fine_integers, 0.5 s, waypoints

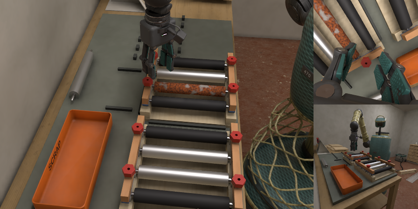R 696 -69 194, 0 1 -100, 96 26 0, 50. Base. Camera 977 692 814, -25 -68 -69, -94 34 0
69631,-6937,19433,-19045,-24919,-62,4991,0,0,0

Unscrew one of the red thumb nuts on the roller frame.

71871,-10109,18967,-21476,-22915,-44,4993,19,0,0
